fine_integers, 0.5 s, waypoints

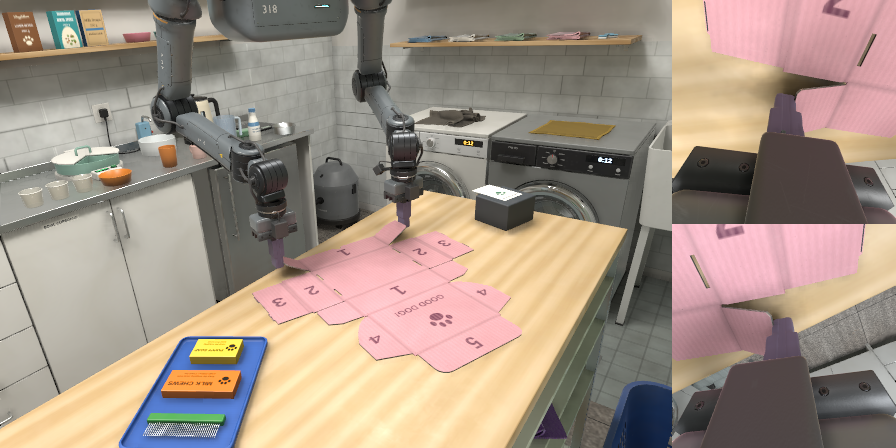R 236 -183 40, -1 -1 -100, 0 -100 1, 0. L 237 189 41, 0 1 -100, 0 -100 -1, 0. Base. Camera 1169 -541 559, -80 45 -40, 51 86 -6
23616,-18271,4039,31341,56,-94,0,23716,18853,4056,-31362,-44,3,0,0,0,0

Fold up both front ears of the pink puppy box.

23607,-11957,6603,31395,94,-87,0,23688,12502,6721,-31410,9,12,0,-4,14,0
